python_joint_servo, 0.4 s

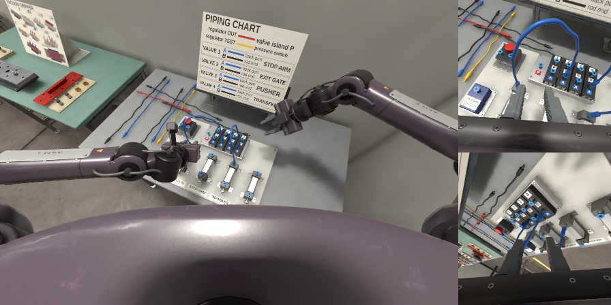R joints 64 60 -74 103 -56 10 12, 496 -140 1055, 13 60 -79, -86 -33 -40, 34. L joints 71 63 -110 136 -13 -65 -73, 434 143 1040, 73 -7 -68, -11 -99 -1, 28. Torso joints 872. Base. Head 0 62. Camera 119 0 1564, 47 0 -88, 0 -100 0
right.servo_j([1.118, 1.053, -1.289, 1.803, -0.981, 0.174, 0.208])
right.gripper.move(0.034)
left.servo_j([1.241, 1.106, -1.916, 2.372, -0.226, -1.143, -1.281])
left.gripper.move(0.028)
torso.move(0.872)
base.move(0.000, 0.000, 0.000)
head.move(0.001, 1.081)

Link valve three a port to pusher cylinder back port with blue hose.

right.servo_j([1.184, 1.114, -1.280, 1.859, -1.013, 0.199, -0.045])
right.gripper.move(0.037)
left.servo_j([1.206, 1.263, -1.627, 2.357, -0.651, -1.039, -0.951])
left.gripper.move(0.031)
head.move(-0.001, 1.082)
